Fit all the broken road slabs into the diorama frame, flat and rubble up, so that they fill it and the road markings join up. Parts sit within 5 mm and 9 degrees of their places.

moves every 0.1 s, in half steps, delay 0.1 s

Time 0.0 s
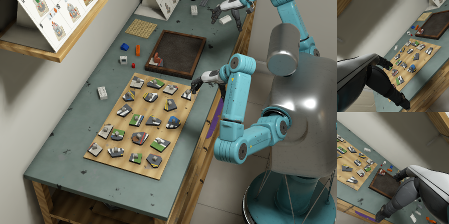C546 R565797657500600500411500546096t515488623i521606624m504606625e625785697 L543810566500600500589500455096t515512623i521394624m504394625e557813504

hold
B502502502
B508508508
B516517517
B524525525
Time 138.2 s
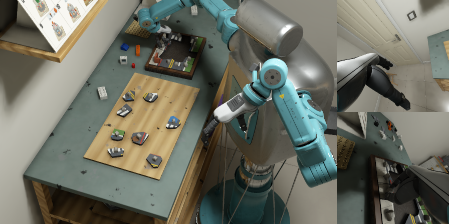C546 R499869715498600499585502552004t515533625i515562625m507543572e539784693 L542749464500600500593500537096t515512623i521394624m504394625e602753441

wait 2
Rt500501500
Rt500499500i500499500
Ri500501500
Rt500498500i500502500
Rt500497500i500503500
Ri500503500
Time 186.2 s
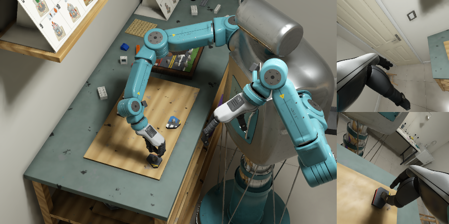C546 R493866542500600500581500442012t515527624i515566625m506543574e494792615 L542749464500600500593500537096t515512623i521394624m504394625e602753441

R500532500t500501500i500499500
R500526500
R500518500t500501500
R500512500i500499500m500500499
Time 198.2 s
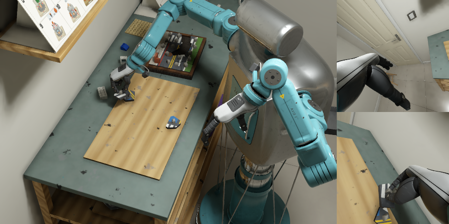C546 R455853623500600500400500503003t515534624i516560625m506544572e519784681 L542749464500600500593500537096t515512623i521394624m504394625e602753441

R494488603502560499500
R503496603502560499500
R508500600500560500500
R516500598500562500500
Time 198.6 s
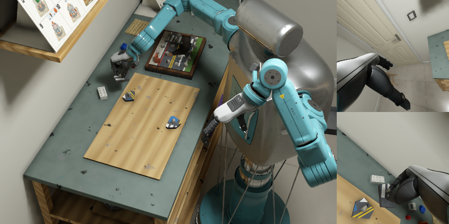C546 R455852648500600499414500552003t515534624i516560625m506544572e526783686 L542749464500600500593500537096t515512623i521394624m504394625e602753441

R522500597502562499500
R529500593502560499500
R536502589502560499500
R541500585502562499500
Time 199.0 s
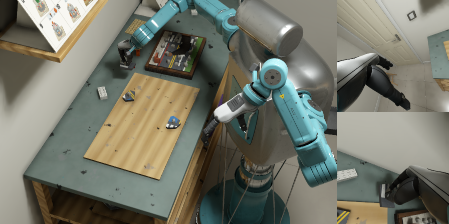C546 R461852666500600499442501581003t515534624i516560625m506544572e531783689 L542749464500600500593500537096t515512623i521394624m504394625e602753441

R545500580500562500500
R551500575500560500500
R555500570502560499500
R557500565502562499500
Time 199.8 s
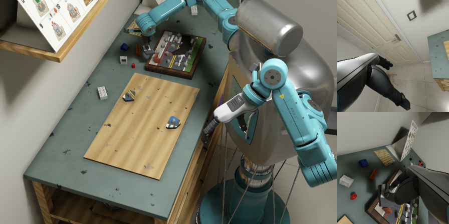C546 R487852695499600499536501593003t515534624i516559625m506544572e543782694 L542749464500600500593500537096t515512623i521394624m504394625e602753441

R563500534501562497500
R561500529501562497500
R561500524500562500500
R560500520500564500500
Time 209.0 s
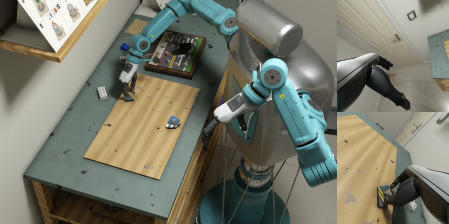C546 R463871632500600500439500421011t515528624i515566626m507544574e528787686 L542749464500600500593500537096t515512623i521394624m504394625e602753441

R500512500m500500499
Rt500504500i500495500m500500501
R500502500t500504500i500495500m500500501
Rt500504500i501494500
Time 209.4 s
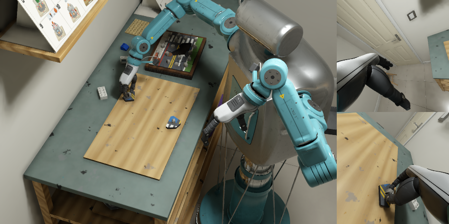C546 R463872632500600500439500421005t515532624i515561626m507544574e527788686 L542749464500600500593500537096t515512623i521394624m504394625e602753441

R500500500t500504500i501494500
Rt500501499i500497499m500500499
R500496500t500501499m500500498
R500480500i500499499
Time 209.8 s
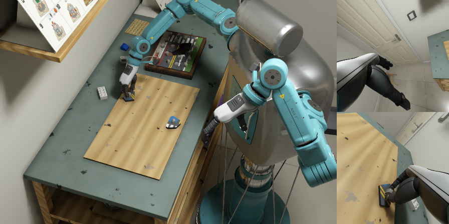C546 R463872632500600500439500421004t515532624i516559626m507544573e527788686 L542749464500600500593500537096t515512623i521394624m504394625e602753441

R501456502501498502500m500500498
R510430510501488502500
R520414521500476500500
R533426537499462498500
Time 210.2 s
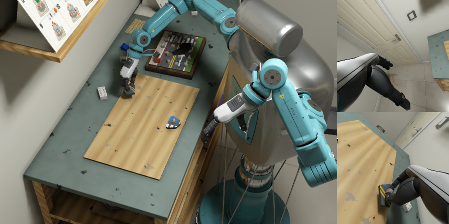C546 R466857635499600501449500414004t515533624i516559626m507544572e533783690 L542749464500600500593500537096t515512623i521394624m504394625e602753441

R543450547499448498500
R549476553499442498500
R552492556499440498500
R554500559499440498500
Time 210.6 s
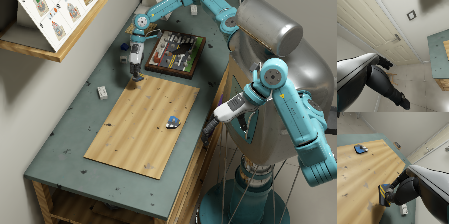C546 R477852647499600500489500401004t515533624i516559626m507544572e539780693 L542749464500600500593500537096t515512623i521394624m504394625e602753441

R555502561500442500500
R554502564500442500500
R555502566501440497500
R554502567501440497500e509502504
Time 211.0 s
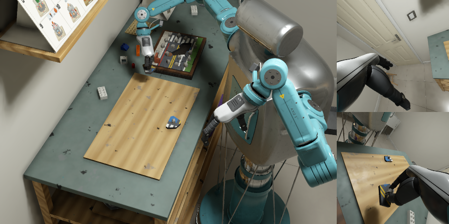C546 R487852658499600499526500404004t515533624i516559626m507544572e541779694 L542749464500600500593500537096t515512623i521394624m504394625e602753441

R554502568502440499500e510502506
R554500568502442499500e512498505
R554500571502442499500e512496505
R552502572502442499500e514500506
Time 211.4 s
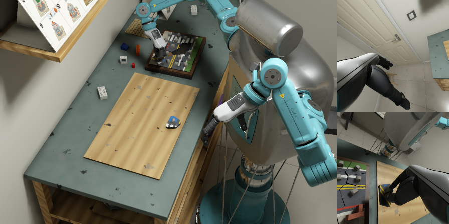C546 R499852673499600500564500423004t515533624i516559626m507544572e545779695 L542749464500600500593500537096t515512623i521394624m504394625e602753441

R552502572501440497500e518494504
R551502575501440497500e516492505
R551502575502442499500t501502500
R549504576502442499500
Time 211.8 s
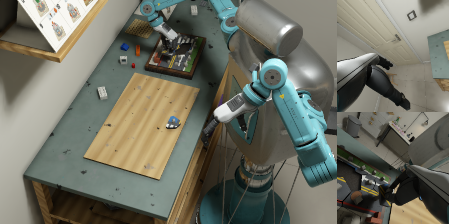C546 R509852688499600499591500458004t515533624i516559626m507544572e549777696 L542749464500600500593500537096t515512623i521394624m504394625e602753441

R547510575502442499500
R541520569502446499500
R535528558502454499500
R523532540500468500500
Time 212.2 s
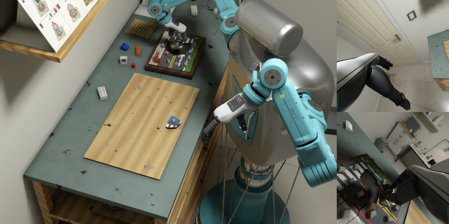C546 R518856703500600499600500495004t516533624i516559626m507544572e554774697 L542749464500600500593500537096t515512623i521394624m504394625e602753441

R515532524500484500500
R506520511503494501500
hold
hold
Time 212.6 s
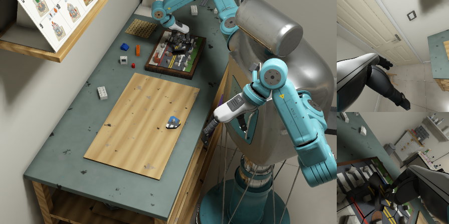C546 R520860706500600500600500503003t516533624i516559626m507544572e553774697 L542749464500600500593500537096t515512623i521394624m504394625e602753441

R500500500500500500500
hold
R500504500
R501518497500498500500
R501530497501496502500
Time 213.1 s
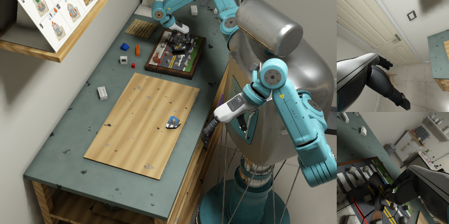C546 R520861706500600500600500503003t516533624i516559626m507544572e553775697 L542749464500600500593500537096t515512623i521394624m504394625e602753441

R499530498
R500522500500498500500
R500516500
R500512500
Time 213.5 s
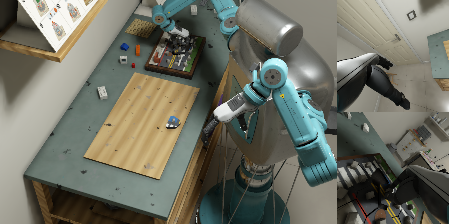C546 R520867706500600500600500506003t516533624i516559626m507544572e550776696 L542749464500600500593500537096t515512623i521394624m504394625e602753441

R496510497500496500500
R495508496500494500500
R496508497
R499506498
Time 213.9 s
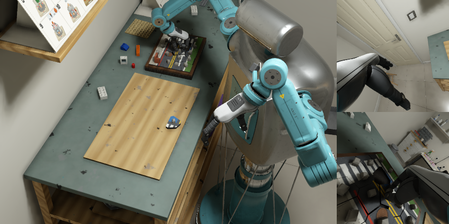C546 R520869705500600500600500508003t516533624i516559626m507544572e549777696 L542749464500600500593500537096t515512623i521394624m504394625e602753441

hold
hold
Rt499501500
hold
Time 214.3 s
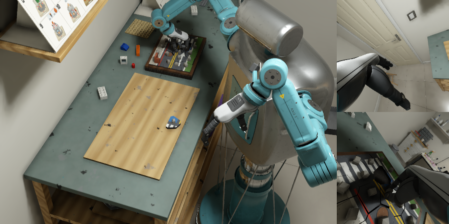C546 R520869705500600500600500508003t516533624i516559626m507544572e549777696 L542749464500600500593500537096t515512623i521394624m504394625e602753441

hold
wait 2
Rt500501500i500499500
Rt500499500i500501500
Rt500498500i500502500
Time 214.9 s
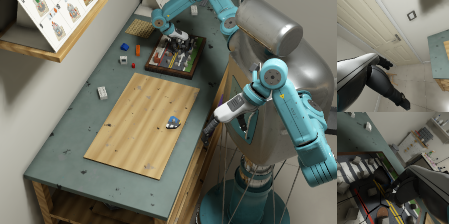C546 R520869705500600500600500508004t515533625i516559626m507544572e549777696 L542749464500600500593500537096t515512623i521394624m504394625e602753441

Rt500497500i500502500
Rt500497500i499503500
Ri499504500m500500501
Rm500500502
Ri500502500
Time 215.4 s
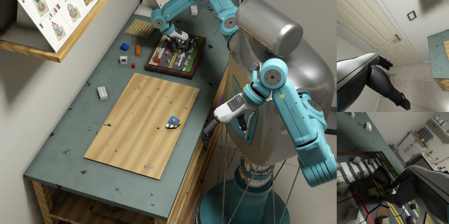C546 R520869705500600500600500508010t515529625i515564626m507544573e549777696 L542749464500600500593500537096t515512623i521394624m504394625e602753441

hold
R500498500t500499500i500502500
R500480500t500498500i500503500e518498504
R499462494500502500500
R496460459500514500500t500498500
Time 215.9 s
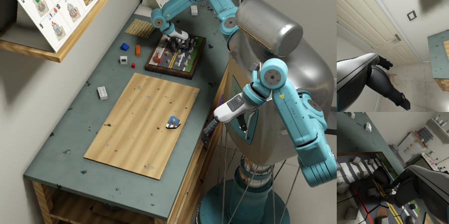C546 R520866705499600500600501508012t515528625i515566626m507544574e551776697 L542749464500600500593500537096t515512623i521394624m504394625e602753441

R491470419500528500500
R487484394500538500500
R486494385499542498500
R489498381497544499500
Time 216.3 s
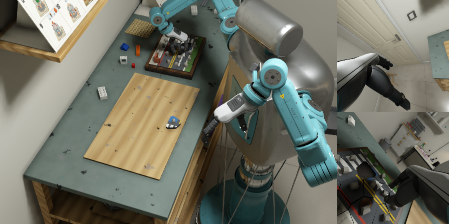C546 R517861687499600501599501487014t515527625i515567626m507544574e550776696 L542749464500600500593500537096t515512623i521394624m504394625e602753441

R490500379497544499500
R490500379497544499500
R490502379498544501500
R493502379498546501500
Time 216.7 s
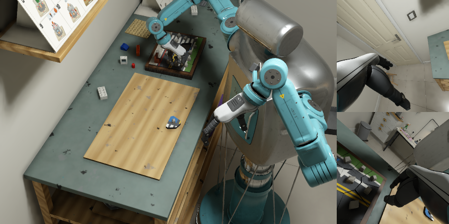C546 R515861658499600501588501453014t515527625i515567626m507544574e545778695 L542749464500600500593500537096t515512623i521394624m504394625e602753441

R493500379497546499500
R493500379497546499500
R493500381497548499500
R495500380497548499500
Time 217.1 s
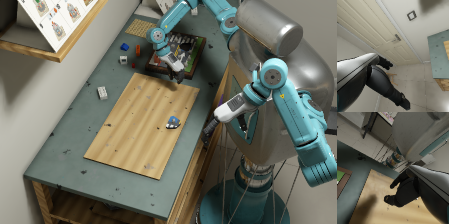C546 R513861636500600501570501429014t515527625i515567626m507544574e538781692 L542749464500600500593500537096t515512623i521394624m504394625e602753441

R495500380498548501500
R496502382498548501500
R497502384498548501500
R497506393498546501500e448520466
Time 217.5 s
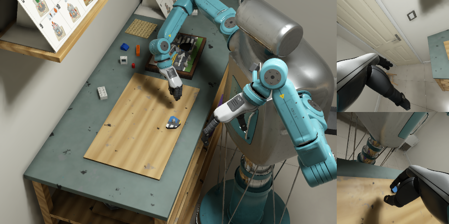C546 R512861611500600502542501409014t515527625i515567626m507544574e529786688 L542749464500600500593500537096t515512623i521394624m504394625e602753441

R499510408496540502500
R498516433496530500500
R501522459497518499500
R501516481498508501500
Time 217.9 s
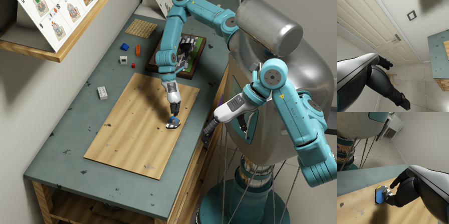C546 R512864594501600500517500401014t515527625i515567626m507544574e521790681 L542749464500600500593500537096t515512623i521394624m504394625e602753441

hold
hold
hold
R498516501
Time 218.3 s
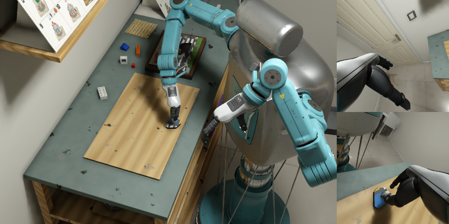C546 R512865593500600500515500401014t515527625i515567626m507544574e520790681 L542749464500600500593500537096t515512623i521394624m504394625e602753441

R497528499t501501500i500499500
R497530499
R500526500t500503500i500497500
R501520502t500503499i500498499
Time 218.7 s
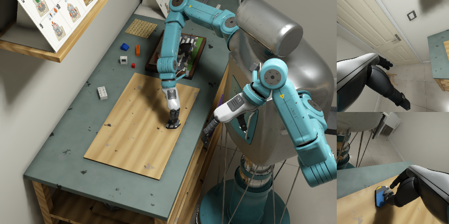C546 R511870592500600500515500401013t515527625i515566626m507544574e519793679 L542749464500600500593500537096t515512623i521394624m504394625e602753441

R500512500t500503500i500497500
Rt500505500i500495500
R500502500i500496500
Rt500505500i501494500
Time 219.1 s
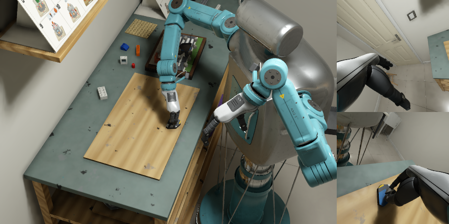C546 R512872593500600500515500401006t515532625i515562626m507544574e519793679 L542749464500600500593500537096t515512623i521394624m504394625e602753441

Rt500501500i500498500
Rt500501499i500498499
R500496500m500499499
R500478500t500502499m500499498
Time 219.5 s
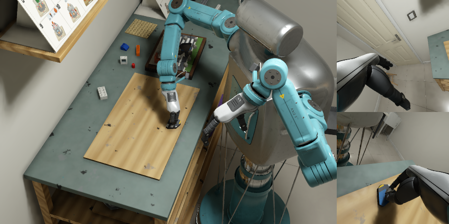C546 R512872593500600500515500401005t515532625i516560625m507544574e519793679 L542749464500600500593500537096t515512623i521394624m504394625e602753441

R502456504500498500500i500499500
R505440522500484500500
R510436544500466500500
R516454564500450500500
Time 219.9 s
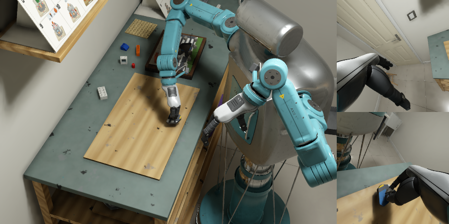C546 R512862596500600500523500403004t515533624i515560626m507543572e524788684 L542749464500600500593500537096t515512623i521394624m504394625e602753441

R520476576500440500500
R518490581502436499500
R517498584502436499500
R518500585502436499500
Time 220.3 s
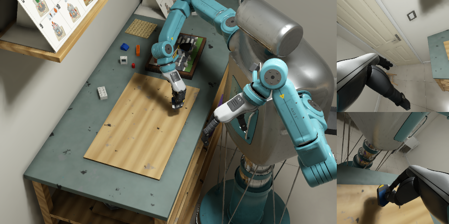C546 R516857612499600500562500421004t515533624i515560626m507543572e530785688 L542749464500600500593500537096t515512623i521394624m504394625e602753441

R517502588501436497500
R517502591502438499500
R517502591502438499500
R515502592502436499500
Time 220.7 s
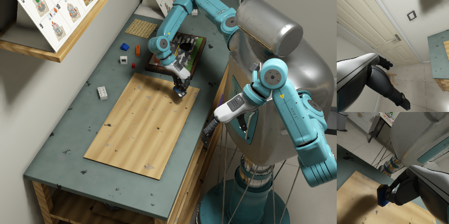C546 R520857631499600499590500457004t515533624i515560626m507543572e535783691 L542749464500600500593500537096t515512623i521394624m504394625e602753441

R512502591502436499500
R512502591503438501500
R511500594503438501500
R509500593502436499500e537492514 Le500500500
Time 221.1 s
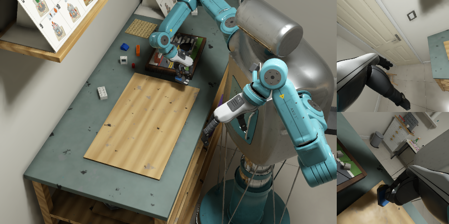C546 R523857650500600499600501502004t515533624i515560626m507543572e541780694 L542749464500600500593500537096t515512623i521394624m504394625e602753441

R509502593502436499500
R508502591503436501500
R508500591503436501500
R505500590503438501500
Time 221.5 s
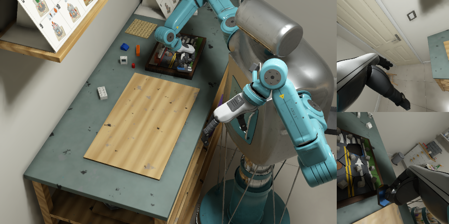C546 R525857669500600499588501547004t515533624i515560626m507543572e551776697 L542749464500600500593500537096t515512623i521394624m504394625e602753441

R504502588503438501500
R503502587503436501500e563468507
R505500586501436502500e566468501
R503500582501436502500e567462498
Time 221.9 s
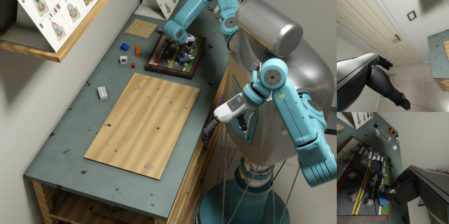C546 R526858688500600499558501581004t515533624i515560626m507543572e564770698 L542749464500600500593500537096t515512623i521394624m504394625e602753441

R503500582503436501500e562458492
R504500580503436501500e560456489
R504500575500436500500e556460486
R504504568500440500500
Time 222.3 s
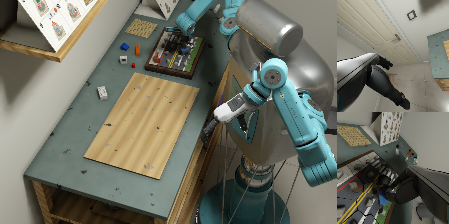C546 R527858705500600500516500599004t515533624i516560626m507543572e577761696 L542749464500600500593500537096t515512623i521394624m504394625e602753441

R504508559501448502500
R503510544501460502500
R502512529501474502500
R501508515501488502500
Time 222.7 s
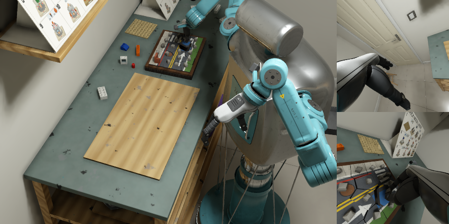C546 R528860716500600499482501598004t515533624i516560626m507543572e581757694 L542749464500600500593500537096t515512623i521394624m504394625e603753441

hold
hold
hold
R499516498504500500500
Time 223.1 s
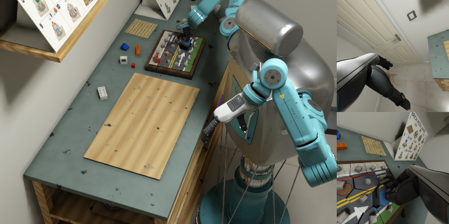C546 R528860717500600500479500598004t515533624i516560626m507543572e582758694 L542749464500600500593500537096t515512623i521394624m504394625e603753441

R499530498507500501500
R499530498
R500522500
R501518502e497516504
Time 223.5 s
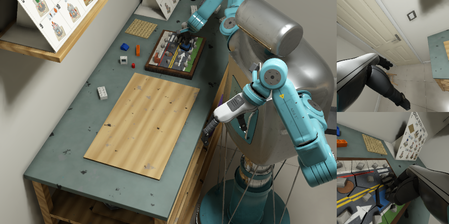C546 R528866717499600503479497598004t515533624i516560626m507543572e579762696 L542749464500600500593500537096t515512623i521394624m504394625e602753441

R500516500500502500500
R500514500
R500510500500502500500
hold
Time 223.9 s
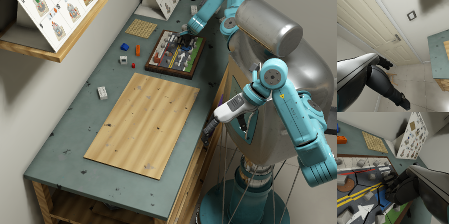C546 R528869717499600503480497598004t515533624i516560626m507543572e578765696 L542749464500600500593500537096t515512623i521394624m504394625e602753441

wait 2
Rt500501500
Rt500499500i500500501
Ri500501500
Rt500498500i500502500
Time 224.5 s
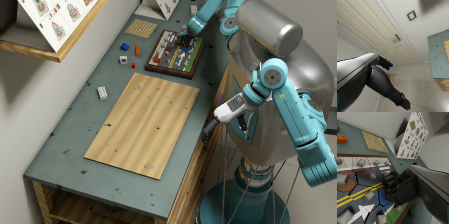C546 R528869717499600503480497598005t515532624i515561626m507543572e578765696 L542749464500600500593500537096t515512623i521394624m504394625e602753441

Rt500497500i500503499
hold
Ri499503500m500500501
Rm500500502
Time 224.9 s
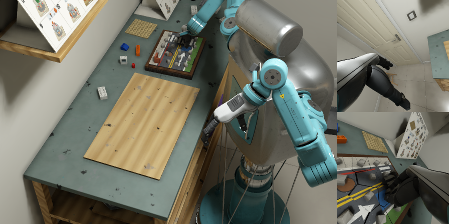C546 R528869717499600503480497598009t515529624i515563625m507543572e578765696 L542749464500600500593500537096t515512623i521394624m504394625e602753441

R500492500t500497500i500503500
R500476500
R502452499t500498500i500502500
R504428498
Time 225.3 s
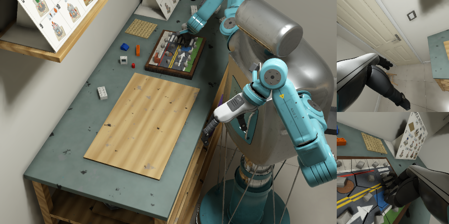C546 R528864717499600503480497598013t515527624i515566625m507543574e580761695 L542749464500600500593500537096t515512623i521394624m504394625e602753441

R510414497t500495500i500506500e544442472
R520408494497500499500t500493500i500507500e553436463
R536426487t500495500i500504500
R554458483497500499500t501494500i500506500e542446460
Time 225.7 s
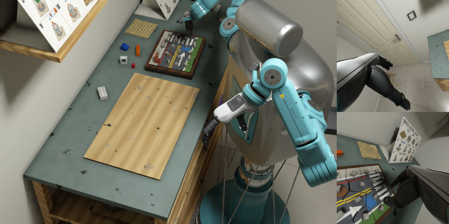C546 R532846715500600502480498598021t515522624i515572625m507543574e590748688 L542749464500600500593500537096t515512623i521394624m504394625e602753441

R557484483496500500500i500504500e500434462
R544492488t500494500i500506500e454422465
R525496491i500504500e446442475
R511498494e469474489
